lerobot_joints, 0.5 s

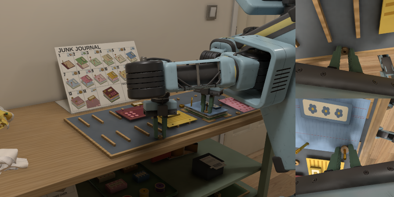R joints 123 -3 -100 99 92 -79 -10, 369 96 51, 0 0 -100, -93 -37 0, 19. L joints 126 82 -112 133 -96 85 -152, 328 373 27, -12 5 -99, -40 -92 0, 19. Torso joints 372. Base. Camera -486 1040 514, 76 -57 -32, -59 -81 3
{"right_j1.pos": 123.0, "right_j2.pos": -2.8, "right_j3.pos": -100.4, "right_j4.pos": 99.5, "right_j5.pos": 91.6, "right_j6.pos": -78.8, "right_j7.pos": -10.0, "right_grip.pos": 18, "left_j1.pos": 126.3, "left_j2.pos": 82.2, "left_j3.pos": -111.7, "left_j4.pos": 132.8, "left_j5.pos": -96.1, "left_j6.pos": 85.2, "left_j7.pos": -152.4, "left_grip.pos": 17, "t1.pos": 371.8, "forward.pos": 0.0, "left.pos": 0.0, "turn_left.pos": 0.0}

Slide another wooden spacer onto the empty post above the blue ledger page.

{"right_j1.pos": 123.7, "right_j2.pos": -2.6, "right_j3.pos": -99.4, "right_j4.pos": 99.8, "right_j5.pos": 92.5, "right_j6.pos": -79.6, "right_j7.pos": -10.1, "right_grip.pos": 28, "left_j1.pos": 127.1, "left_j2.pos": 82.3, "left_j3.pos": -110.7, "left_j4.pos": 133.2, "left_j5.pos": -94.8, "left_j6.pos": 86.5, "left_j7.pos": -152.3, "left_grip.pos": 0, "t1.pos": 371.8, "forward.pos": 0.0, "left.pos": 0.0, "turn_left.pos": 0.0}
